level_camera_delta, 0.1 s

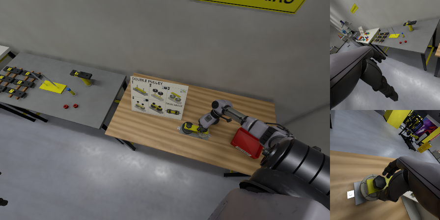R 275 912 309, 1 100 1, -84 1 -55, 50, tips 15 15 124, 23 80 125, 5 80 125, -11 41 66, -27 38 59. L -605 570 -39, 0 100 0, 69 0 -73, 96, tips 15 12 123, 26 -105 124, 5 -106 125, -16 -106 122, -40 -102 103. Base. Camera 1883, 0 90 44, 100 0 0

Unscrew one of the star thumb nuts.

R499500499500558501499t500500500i500499500m500499500r500499500l500500500 L500500500500500500500 B500500500
